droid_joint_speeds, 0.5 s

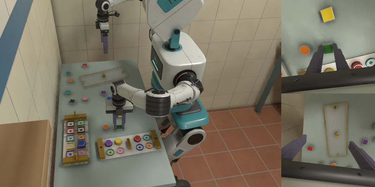R joints -11 128 23 110 128 -85 30, 373 -346 201, 0 0 -100, 0 100 0, 128. L joints 120 40 -125 123 -78 66 -23, 368 168 19, 0 0 -100, -99 11 0, 29. Torso joints 277. Base. Camera 515 1070 1014, -20 -74 -64, -97 23 5

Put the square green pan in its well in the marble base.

[0.00, 0.00, 0.00, 0.00, 0.00, 0.00, 0.00, 0.00, 0.03, -0.15, 0.10, -0.34, 0.23, 0.13, -0.19, 0.85, 0.000, 0.000, 0.000, 0.000]
